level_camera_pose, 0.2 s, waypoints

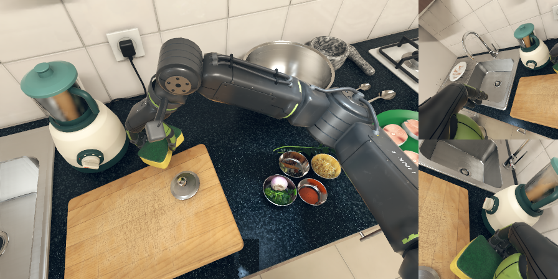R -124 438 297, 15 99 0, -97 15 17, 42, tips 16 16 124, 21 74 125, 4 72 125, -13 70 122, -28 70 109. L -93 145 -34, 0 100 0, 89 0 -45, 96, tips 15 12 123, 21 -106 124, 4 -106 125, -13 -107 122, -28 -104 102. Camera 573, -2 82 58, 100 3 0
R469609324515599500403515517042t500500500i500500500m500500500r500500500l500500500 L477536241500600500589500455096t500500500i500500500m500500500r500500500l500500500

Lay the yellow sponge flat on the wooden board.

R466608311518598500402518506029t499505500i500498500m500497499r500498500
